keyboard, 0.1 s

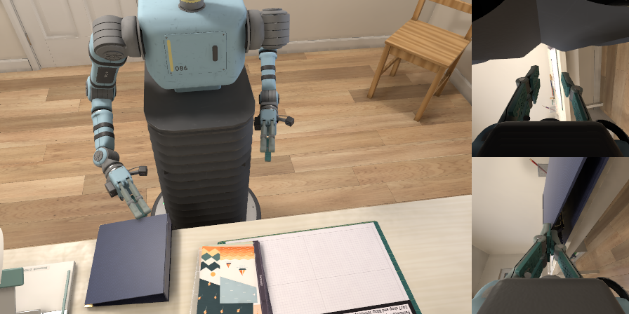R -245 885 581, 60 6 -80, -3 100 5, 0. L 119 867 800, -7 12 -99, 12 99 11, 40. Camera 928, 2 75 67, 100 -2 0

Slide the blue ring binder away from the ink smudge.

R> d1 s17
